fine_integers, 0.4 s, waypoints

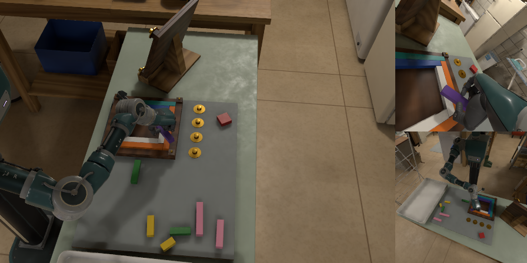R 528 190 80, 3 -4 -100, 73 69 -1, 9, tips 18 30 107, 18 62 108, 6 45 63, -10 43 56, -22 42 51. Base. Camera 736 -572 1144, -7 59 -81, 99 11 -1
52767,19027,8043,12224,28432,-404,853,1848,2983,10727,1800,6160,10828,645,4512,6257,-973,4297,5587,-2194,4224,5125,0,0,0

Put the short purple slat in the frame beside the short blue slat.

49579,23252,7973,7561,29925,-314,0,1810,3838,10265,1944,5246,10371,645,4474,6335,-983,4275,5634,-2130,4144,5182,-8,14,1
